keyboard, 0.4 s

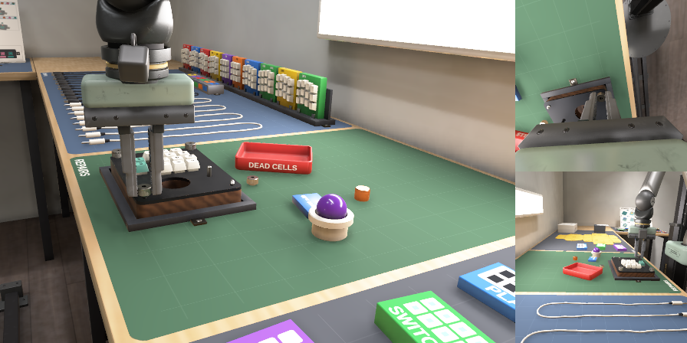R -124 189 479, 0 100 0, -95 0 -30, 15. Base. Camera 235, 1 34 94, 100 -3 0

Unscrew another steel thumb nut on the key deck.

> q51 x15
